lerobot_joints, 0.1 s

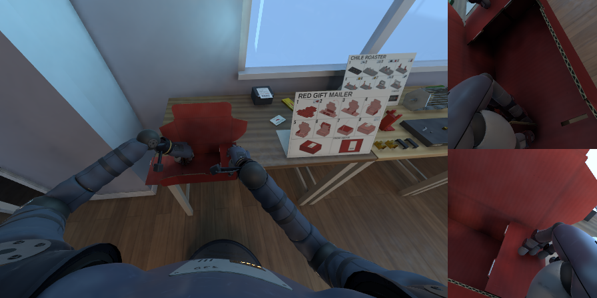R joints 14 11 -45 122 -8 -80 47, 460 12 880, 20 23 -95, 97 9 22, 74, tips 14 0 125, 21 84 126, 5 94 124, -12 95 121, -27 89 109. L joints 27 49 -39 105 66 -64 -37, 484 217 818, 10 13 -99, -37 92 8, 3, tips 12 -33 124, 18 -50 125, 4 -52 124, -12 -52 121, -28 -51 109. Torso joints 699. Base. Head 5 52. Camera 120 6 1404, 62 5 -78, 9 -100 0
{"right_j1.pos": 14.3, "right_j2.pos": 10.9, "right_j3.pos": -45.0, "right_j4.pos": 121.8, "right_j5.pos": -7.5, "right_j6.pos": -79.7, "right_j7.pos": 46.5, "right_grip.pos": 77, "right_thumb_x.pos": 14.1, "right_thumb_y.pos": 0.2, "right_thumb_z.pos": 124.7, "right_index_x.pos": 21.0, "right_index_y.pos": 84.3, "right_index_z.pos": 126.3, "right_middle_x.pos": 4.8, "right_middle_y.pos": 94.2, "right_middle_z.pos": 124.3, "right_ring_x.pos": -12.0, "right_ring_y.pos": 95.1, "right_ring_z.pos": 121.0, "right_little_x.pos": -27.3, "right_little_y.pos": 89.4, "right_little_z.pos": 109.2, "left_j1.pos": 26.9, "left_j2.pos": 49.4, "left_j3.pos": -39.2, "left_j4.pos": 105.3, "left_j5.pos": 66.2, "left_j6.pos": -63.6, "left_j7.pos": -36.6, "left_grip.pos": 3, "left_thumb_x.pos": 12.1, "left_thumb_y.pos": -33.5, "left_thumb_z.pos": 124.1, "left_index_x.pos": 17.6, "left_index_y.pos": -50.4, "left_index_z.pos": 124.6, "left_middle_x.pos": 4.4, "left_middle_y.pos": -51.8, "left_middle_z.pos": 124.1, "left_ring_x.pos": -12.5, "left_ring_y.pos": -52.2, "left_ring_z.pos": 120.8, "left_little_x.pos": -27.5, "left_little_y.pos": -50.8, "left_little_z.pos": 109.2, "t1.pos": 699.2, "forward.pos": 0.0, "left.pos": 0.0, "turn_left.pos": 0.0, "pan.pos": 5.0, "tilt.pos": 51.9}

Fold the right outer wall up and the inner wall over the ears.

{"right_j1.pos": 14.5, "right_j2.pos": 10.7, "right_j3.pos": -44.3, "right_j4.pos": 119.5, "right_j5.pos": -5.3, "right_j6.pos": -79.6, "right_j7.pos": 46.6, "right_grip.pos": 62, "right_thumb_x.pos": 15.1, "right_thumb_y.pos": 11.2, "right_thumb_z.pos": 125.7, "right_index_x.pos": 21.0, "right_index_y.pos": 86.3, "right_index_z.pos": 126.3, "right_middle_x.pos": 3.8, "right_middle_y.pos": 90.2, "right_middle_z.pos": 125.3, "right_ring_x.pos": -12.9, "right_ring_y.pos": 87.4, "right_ring_z.pos": 122.0, "right_little_x.pos": -27.3, "right_little_y.pos": 89.3, "right_little_z.pos": 109.3, "left_j1.pos": 27.2, "left_j2.pos": 49.0, "left_j3.pos": -39.4, "left_j4.pos": 104.4, "left_j5.pos": 66.3, "left_j6.pos": -63.8, "left_j7.pos": -37.1, "left_grip.pos": 20, "left_thumb_x.pos": 14.1, "left_thumb_y.pos": -22.5, "left_thumb_z.pos": 124.1, "left_index_x.pos": 17.6, "left_index_y.pos": -66.4, "left_index_z.pos": 125.7, "left_middle_x.pos": 4.4, "left_middle_y.pos": -64.8, "left_middle_z.pos": 125.1, "left_ring_x.pos": -12.5, "left_ring_y.pos": -66.2, "left_ring_z.pos": 120.8, "left_little_x.pos": -28.5, "left_little_y.pos": -69.8, "left_little_z.pos": 110.2, "t1.pos": 698.5, "forward.pos": 0.0, "left.pos": 0.0, "turn_left.pos": 0.0, "pan.pos": 5.0, "tilt.pos": 51.9}
